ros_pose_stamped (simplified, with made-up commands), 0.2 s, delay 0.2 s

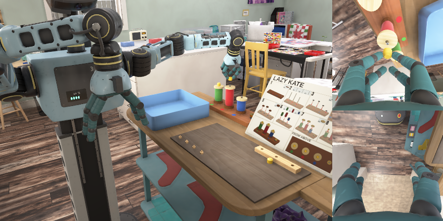R 508 -43 1154, 0 0 -100, 0 100 0, 112, tips 19 -66 131, 19 66 131, -19 66 131, -19 -66 131. L 22 797 1032, -33 17 -93, -46 -89 0, 16, tips 19 15 131, 19 -17 131, -19 -9 129, -19 10 129. Base. Camera 1049 -229 1408, -80 48 -37, 53 85 -5
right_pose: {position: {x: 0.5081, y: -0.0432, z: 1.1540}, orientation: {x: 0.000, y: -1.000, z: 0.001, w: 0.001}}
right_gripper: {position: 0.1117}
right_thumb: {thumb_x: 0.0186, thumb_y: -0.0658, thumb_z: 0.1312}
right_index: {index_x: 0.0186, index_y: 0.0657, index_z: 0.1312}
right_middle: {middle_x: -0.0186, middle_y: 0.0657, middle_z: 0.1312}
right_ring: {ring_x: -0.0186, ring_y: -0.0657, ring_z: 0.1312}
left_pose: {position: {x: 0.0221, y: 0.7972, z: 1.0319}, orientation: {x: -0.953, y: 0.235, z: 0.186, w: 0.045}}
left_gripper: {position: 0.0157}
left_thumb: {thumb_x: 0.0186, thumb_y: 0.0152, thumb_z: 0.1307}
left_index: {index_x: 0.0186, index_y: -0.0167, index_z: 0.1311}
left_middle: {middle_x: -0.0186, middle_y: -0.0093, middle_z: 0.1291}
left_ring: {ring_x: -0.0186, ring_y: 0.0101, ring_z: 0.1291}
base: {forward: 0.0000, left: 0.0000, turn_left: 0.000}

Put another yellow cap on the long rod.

right_pose: {position: {x: 0.5081, y: -0.0432, z: 1.1541}, orientation: {x: 0.000, y: -1.000, z: 0.000, w: 0.001}}
left_pose: {position: {x: 0.0225, y: 0.7974, z: 1.0024}, orientation: {x: -0.953, y: 0.235, z: 0.186, w: 0.045}}
left_gripper: {position: 0.0012}
left_thumb: {thumb_x: 0.0186, thumb_y: 0.0122, thumb_z: 0.1307}
left_index: {index_x: 0.0186, index_y: -0.0095, index_z: 0.1290}
left_middle: {middle_x: -0.0186, middle_y: -0.0097, middle_z: 0.1293}
left_ring: {ring_x: -0.0186, ring_y: 0.0093, ring_z: 0.1288}
base: {forward: 0.0000, left: -0.0001, turn_left: 0.000}
